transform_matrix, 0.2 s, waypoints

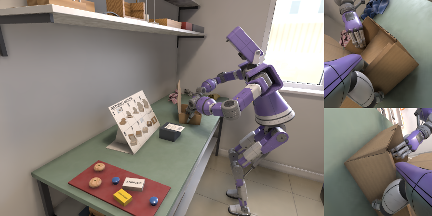R 524 -139 823, 58 4 -82, -6 100 1, 3, tips 14 38 123, 16 56 124, 5 57 124, -12 58 120. L 508 107 825, 27 2 -96, -5 100 0, 7, tips 15 -39 121, 21 -61 124, 4 -61 124, -13 -62 121. Base. Camera 431 1452 1410, 20 -92 -34, -98 -22 2
right matrix: -0.816 -0.056 0.576 0.524 -0.043 0.998 0.037 -0.139 -0.577 0.006 -0.817 0.823; gripper: 0.003; thumb: 0.014 0.038 0.123; index: 0.016 0.056 0.124; middle: 0.005 0.057 0.124; ring: -0.012 0.058 0.120
left matrix: -0.960 -0.054 0.275 0.508 -0.051 0.999 0.018 0.107 -0.275 0.003 -0.961 0.825; gripper: 0.007; thumb: 0.015 -0.039 0.121; index: 0.021 -0.061 0.124; middle: 0.004 -0.061 0.124; ring: -0.013 -0.062 0.121
base: 0.000 0.000 0.000

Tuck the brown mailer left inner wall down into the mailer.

right matrix: -0.813 -0.058 0.580 0.525 -0.042 0.998 0.041 -0.138 -0.581 0.009 -0.814 0.822; gripper: 0.000; thumb: 0.018 0.071 0.105; index: 0.019 0.038 0.116; middle: 0.004 0.048 0.120; ring: -0.012 0.055 0.120
left matrix: -0.944 -0.061 0.325 0.508 -0.080 0.996 -0.046 0.104 -0.321 -0.069 -0.945 0.821; gripper: 0.000; thumb: 0.021 -0.065 0.108; index: 0.020 -0.048 0.119; middle: 0.005 -0.052 0.120; ring: -0.012 -0.058 0.120
